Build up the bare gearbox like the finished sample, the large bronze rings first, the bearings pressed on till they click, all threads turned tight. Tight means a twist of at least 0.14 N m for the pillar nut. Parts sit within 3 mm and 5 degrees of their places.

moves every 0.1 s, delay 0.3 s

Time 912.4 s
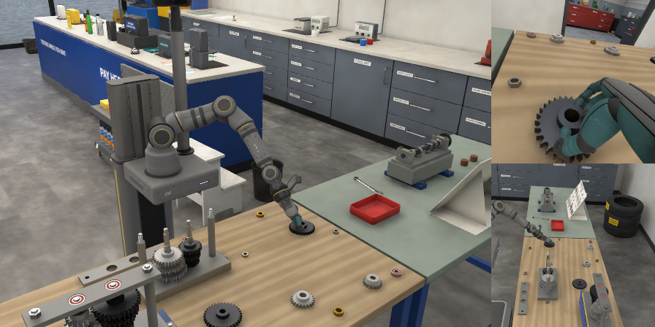C524 R551724613553585500500500400020t514516591i514561591m505536559e481638683

Rt501517495i503485492m500501499
Rt501517495i503484492m500500498
R502504501t502519494i504482492m500500498
R502502501m500500498
R502499501m500500498
R501495501i499482491m500500498
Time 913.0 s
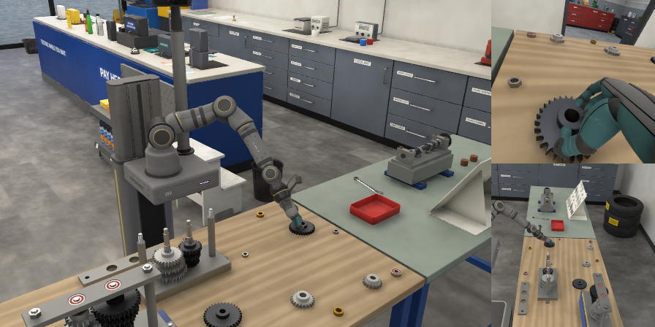C524 R551724612553585500500500400020t513516590i514559591m505538557e481638683

R500490500
R499487499
R499487499
R499491499
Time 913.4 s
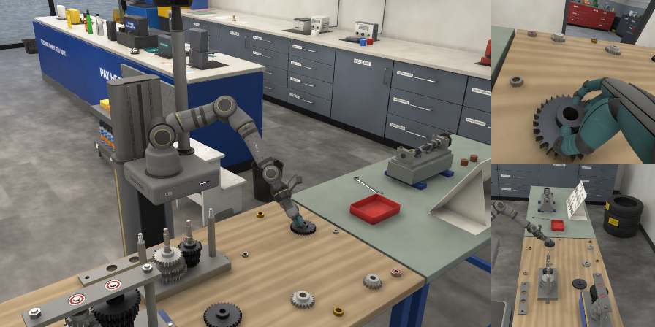C524 R552724613553585501500501400019t514517591i518559592m505537555e481637683

hold
R499495499
hold
hold
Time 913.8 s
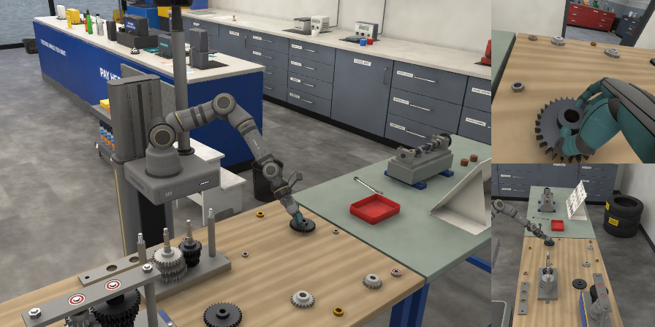C524 R552721613553585501500500400019t513517592i514559592m505537554e480635683

hold
R493494498500501500500
R487489496500502500500
R476481492500503500500
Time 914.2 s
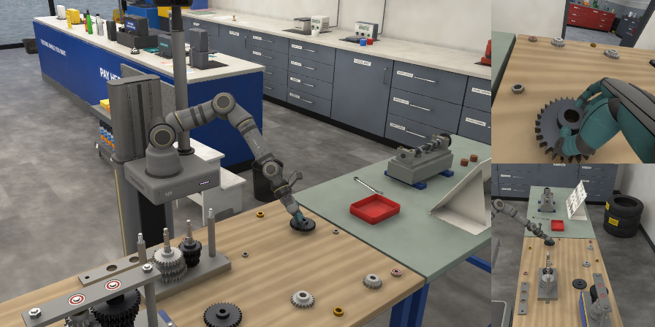C524 R552720613553585500500500400019t513517592i514559592m505537554e480635683

R467474489500504500500
R457467486500506500500
R452463484500507500500
R449461483500507501500
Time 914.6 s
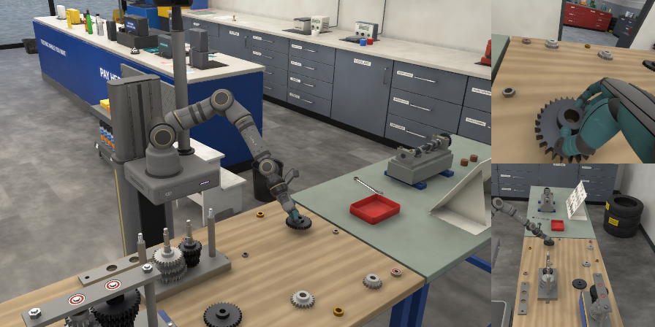C524 R546716611553585499498500400019t513517592i514559592m505537554e478631684

R449461483500507501500
R448460483500507501500
R449460483500507500500
R449461483501507500500
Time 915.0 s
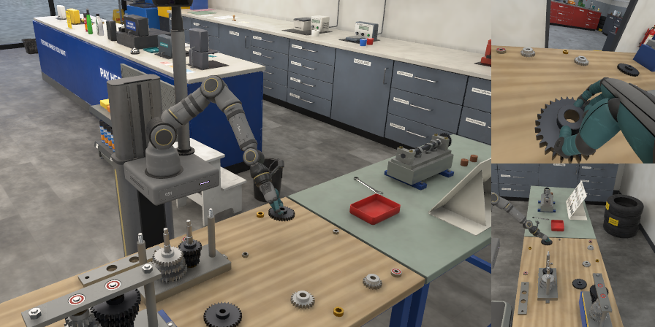C524 R530703605553585494490500401019t513517592i514559592m505537554e470618684

R449461483501507500500
R448461482500508500500
R448461483500508500500e460478501
R449461483500507500500t503519492m500501499e458481500
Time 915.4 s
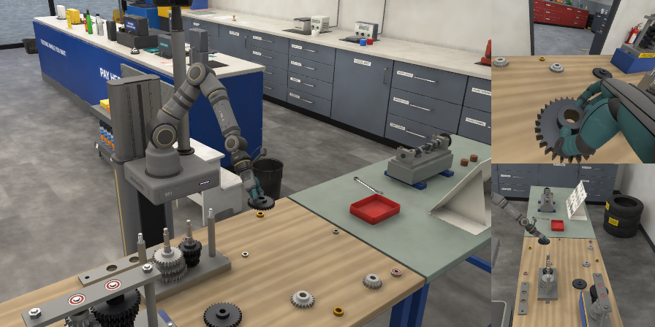C524 R512690599552585490481500402019t513517592i514559592m505537554e458606684

R449461482500507500500e458484500
R449462482500507501500e460488503
R450464482500507501500e465492504
R453469477500507500500
